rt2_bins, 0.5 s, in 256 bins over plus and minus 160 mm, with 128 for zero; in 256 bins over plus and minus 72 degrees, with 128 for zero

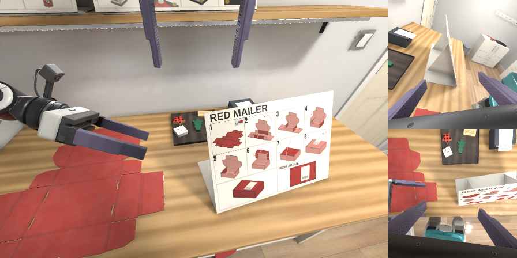R 440 -5 403, 0 0 -100, 0 -100 0, 128. L 403 123 226, 1 -90 -44, -84 -25 49, 128. Base. Head 0 42. Camera 154 0 493, 74 0 -67, 0 -100 0

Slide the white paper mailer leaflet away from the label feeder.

0 128 128 128 128 128 128 0 129 60 96 128 129 128 126 128 128 128 128 128
